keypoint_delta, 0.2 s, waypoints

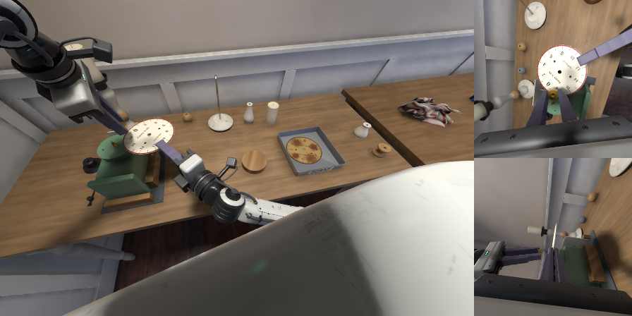R -213 346 292, -75 1 66, 1 100 0, 1. L -317 293 322, -10 95 29, 47 30 -83, 25. Base. Head -22 54. Camera 534, 0 81 59, 100 0 0

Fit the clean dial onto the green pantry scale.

R461501494501503501501494501 L500500500488492520512507479 B500500500
